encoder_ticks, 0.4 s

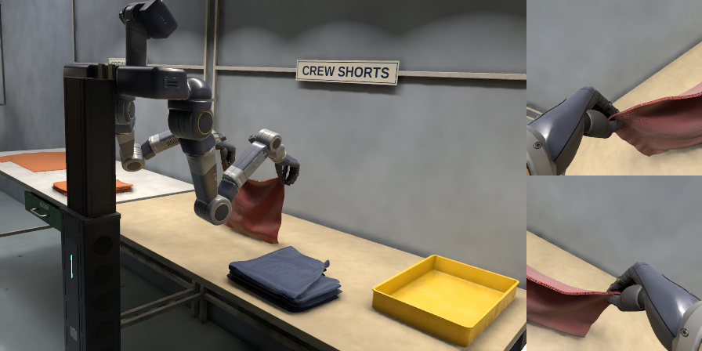R joints -11 26 12 104 7 -79 2, 569 -146 257, 22 21 -95, 97 1 23, 0, tips 14 41 125, 21 54 127, 3 52 126, -13 47 122, -28 48 109. L joints 42 48 -68 104 16 -78 41, 567 156 256, 22 0 -97, -97 -1 -22, 0, tips 16 -38 125, 23 -51 126, 4 -49 125, -12 -47 122, -27 -49 110. Torso joints 698. Base. Camera -688 -1223 612, 71 67 -20, 69 -72 6
1928,2346,2185,3230,2125,1145,2065,0,14,41,125,21,54,127,3,52,126,-13,47,122,-28,48,109,2520,2596,1270,3236,2233,1160,2516,0,16,-38,125,23,-51,126,4,-49,125,-12,-47,122,-27,-49,110,698,0,0,2048

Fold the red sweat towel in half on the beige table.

1939,2392,2186,3115,2127,1190,2052,0,20,80,104,19,30,115,5,40,119,-13,47,122,-28,48,109,2482,2621,1280,3126,2257,1223,2508,0,20,-77,105,18,-28,115,5,-40,120,-12,-47,122,-28,-50,109,697,0,0,2048
